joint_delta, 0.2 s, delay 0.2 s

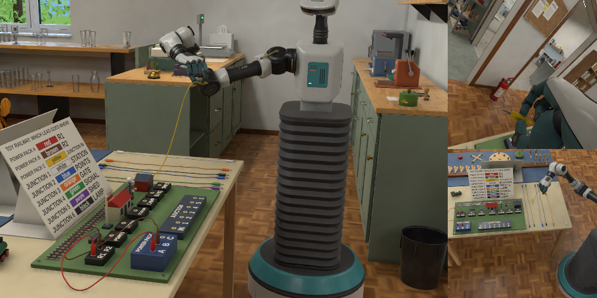R joints 53 59 86 103 -91 -34, 520 -414 1130, 24 32 -92, 58 71 40, 0, tips 18 35 106, 20 56 108, 7 45 62, -10 43 55, -22 42 50. Torso joints 293. Base. Camera 2408 41 1416, -95 -18 -26, -20 98 2

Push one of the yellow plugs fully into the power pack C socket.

R633462480464397566499t502508496i501493495m500500500r500500500l500500500 B500500500
